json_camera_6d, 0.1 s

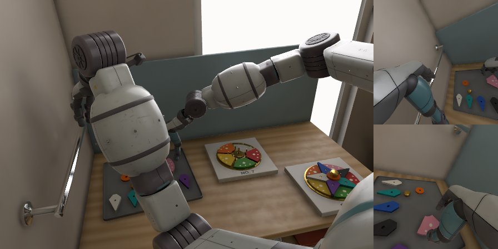R -84 123 1112, -1 94 35, -94 -13 31, 42, tips 21 15 153, 21 100 154, 9 54 92. L -236 5 744, 5 86 50, 74 30 -60, 119, tips 21 14 152, 30 -130 154, 6 -130 154. Base. Camera 723, -5 -86 -50
{"right": {"position": [-0.084, 0.123, 1.112], "rotation": [-0.338, 0.330, -0.881, -0.941, -0.130, 0.313], "gripper": 0.042, "thumb": [0.021, 0.015, 0.153], "index": [0.021, 0.100, 0.154], "middle": [0.009, 0.054, 0.092]}, "left": {"position": [-0.236, 0.005, 0.744], "rotation": [0.667, -0.404, 0.627, 0.743, 0.299, -0.598], "gripper": 0.119, "thumb": [0.021, 0.014, 0.152], "index": [0.030, -0.130, 0.154], "middle": [0.006, -0.130, 0.154]}, "base": [0.000, 0.000, 0.000]}

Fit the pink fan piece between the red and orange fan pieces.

{"right": {"position": [-0.084, 0.124, 1.111], "rotation": [-0.495, 0.312, -0.811, -0.868, -0.214, 0.448], "gripper": 0.042, "thumb": [0.021, 0.015, 0.153], "index": [0.022, 0.100, 0.154], "middle": [0.009, 0.054, 0.092]}, "left": {"position": [-0.236, 0.004, 0.743], "rotation": [0.667, -0.404, 0.626, 0.743, 0.301, -0.597], "gripper": 0.119, "thumb": [0.021, 0.013, 0.152], "index": [0.030, -0.130, 0.154], "middle": [0.006, -0.130, 0.154]}, "base": [0.000, 0.000, 0.000]}
